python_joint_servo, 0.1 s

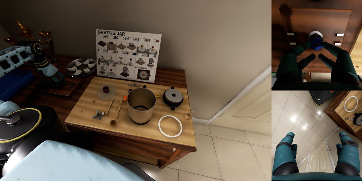R joints 154 60 -115 101 -54 115 161, 365 -298 380, 0 0 -100, 48 88 0, 112, tips 19 -66 131, 19 66 131, -19 66 131, -19 -66 131. L joints 82 110 -91 78 -86 82 -100, 247 687 67, 0 0 -100, 37 -93 0, 25, tips 19 20 131, 19 -22 131, -19 -11 128, -19 11 128. Torso joints 609. Base. Head 33 49. Camera 117 43 527, 55 36 -75, 54 -84 0
right.servo_j([2.695, 1.050, -2.012, 1.761, -0.934, 2.011, 2.806])
right.gripper.move(0.112)
right.move_thumb(0.019, -0.066, 0.131)
right.move_index(0.019, 0.066, 0.131)
right.move_middle(-0.019, 0.066, 0.131)
right.move_ring(-0.019, -0.066, 0.131)
left.servo_j([1.428, 1.912, -1.584, 1.364, -1.494, 1.439, -1.742])
left.gripper.move(0.025)
left.move_thumb(0.019, 0.020, 0.131)
left.move_index(0.019, -0.022, 0.131)
left.move_middle(-0.019, -0.011, 0.128)
left.move_ring(-0.019, 0.011, 0.128)
torso.move(0.609)
base.move(0.000, 0.000, 0.000)
head.move(0.573, 0.851)

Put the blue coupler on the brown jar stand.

left.servo_j([1.423, 1.883, -1.606, 1.324, -1.484, 1.414, -1.763])
left.gripper.move(0.010)
left.move_thumb(0.019, 0.013, 0.129)
left.move_index(0.019, -0.010, 0.128)
left.move_ring(-0.019, 0.012, 0.128)
